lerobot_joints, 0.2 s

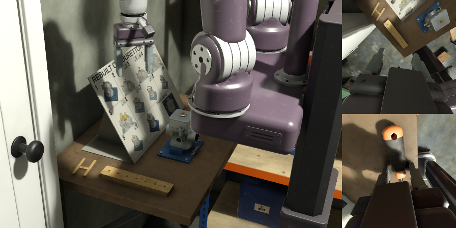R joints 62 54 54 80 3 -8 25, 183 -424 14, -1 0 -100, -100 0 1, 50. L joints -32 6 36 99 0 39 -17, 355 5 341, -1 0 -100, -75 -66 0, 70. Torso joints 878. Base. Camera -191 1050 852, 34 -81 -48, -92 -40 3
{"right_j1.pos": 62.0, "right_j2.pos": 54.1, "right_j3.pos": 54.2, "right_j4.pos": 80.0, "right_j5.pos": 3.4, "right_j6.pos": -8.4, "right_j7.pos": 24.6, "right_grip.pos": 53, "left_j1.pos": -31.6, "left_j2.pos": 6.2, "left_j3.pos": 35.9, "left_j4.pos": 98.9, "left_j5.pos": 0.2, "left_j6.pos": 39.2, "left_j7.pos": -17.0, "left_grip.pos": 74, "t1.pos": 877.9, "forward.pos": 0.0, "left.pos": 0.0, "turn_left.pos": 0.0}

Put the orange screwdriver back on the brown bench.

{"right_j1.pos": 62.1, "right_j2.pos": 50.1, "right_j3.pos": 54.6, "right_j4.pos": 83.3, "right_j5.pos": 3.4, "right_j6.pos": -8.1, "right_j7.pos": 24.5, "right_grip.pos": 53, "left_j1.pos": -31.5, "left_j2.pos": 6.2, "left_j3.pos": 36.0, "left_j4.pos": 98.9, "left_j5.pos": 0.2, "left_j6.pos": 39.2, "left_j7.pos": -17.0, "left_grip.pos": 74, "t1.pos": 878.1, "forward.pos": 0.1, "left.pos": 0.1, "turn_left.pos": 0.0}
